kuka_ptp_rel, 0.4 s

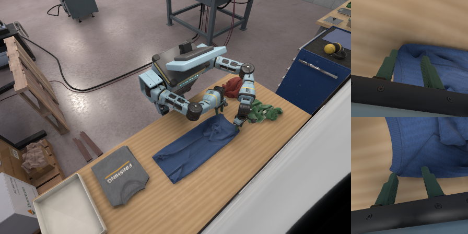R joints 109 -13 -100 91 -111 86 -74, 377 153 53, 24 -1 -97, 0 -100 1, 44. L joints 116 29 -106 86 87 -72 58, 572 157 48, 8 0 -100, 1 -100 0, 44. Torso joints 413. Base. Camera 881 -675 1207, -48 36 -80, 63 78 -3

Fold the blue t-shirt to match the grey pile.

R: PTP_REL {A1 -0.89, A2 -1.85, A3 -1.02, A4 -2.67, A5 -0.81, A6 -0.78, A7 -0.30}
L: PTP_REL {A1 -0.77, A2 -1.11, A3 -0.17, A4 -1.70, A5 -0.01, A6 0.37, A7 -0.46}
